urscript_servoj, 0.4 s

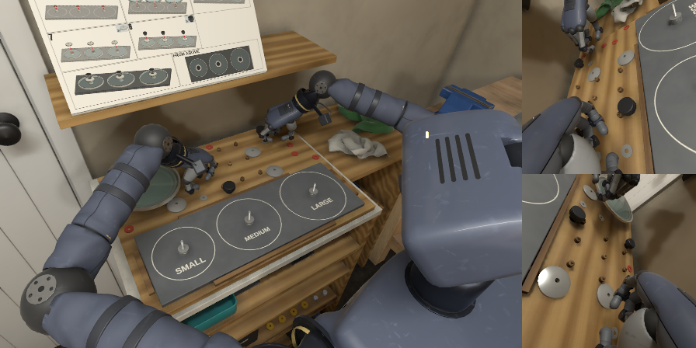R joints 87 45 -78 82 99 -63 -39, 637 -194 68, 19 -7 -98, 36 93 0, 14, tips 17 26 106, 17 67 108, 6 43 74, -10 41 66, -22 39 59. L joints 84 37 -74 89 95 -67 -16, 579 81 67, 0 0 -100, -40 92 0, 14, tips 17 -27 107, 17 -68 108, 6 -44 74, -9 -40 66, -22 -39 59. Torso joints 523. Base. Camera 11 306 671, 59 -43 -68, -55 -84 5
servoj([1.5168, 0.7918, -1.3653, 1.4252, 1.7271, -1.0911, -0.6802]) # right
rq_move(217) # right
set_thumb([0.017, 0.026, 0.106]) # right
set_index([0.017, 0.067, 0.108]) # right
set_middle([0.006, 0.043, 0.074]) # right
set_ring([-0.010, 0.041, 0.066]) # right
set_little([-0.022, 0.039, 0.059]) # right
servoj([1.4655, 0.6378, -1.2954, 1.5514, 1.6576, -1.1623, -0.2874]) # left
rq_move(217) # left
set_thumb([0.017, -0.027, 0.107]) # left
set_index([0.017, -0.068, 0.108]) # left
set_middle([0.006, -0.044, 0.074]) # left
set_ring([-0.009, -0.040, 0.066]) # left
set_little([-0.022, -0.039, 0.059]) # left
set_torso([0.523])
set_base([0.000, 0.000, 0.0000])

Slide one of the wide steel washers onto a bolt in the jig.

servoj([1.4823, 0.7193, -1.3536, 1.2775, 1.7309, -1.0783, -0.7774]) # right
rq_move(216) # right
set_thumb([0.017, 0.025, 0.107]) # right
set_ring([-0.010, 0.041, 0.065]) # right
set_little([-0.021, 0.038, 0.058]) # right
servoj([1.4378, 0.6315, -1.3026, 1.5460, 1.6374, -1.1369, -0.2957]) # left
rq_move(218) # left
set_thumb([0.017, -0.027, 0.106]) # left
set_index([0.017, -0.069, 0.108]) # left
set_ring([-0.010, -0.041, 0.066]) # left
set_little([-0.021, -0.039, 0.059]) # left
set_base([0.000, 0.000, -0.0003])
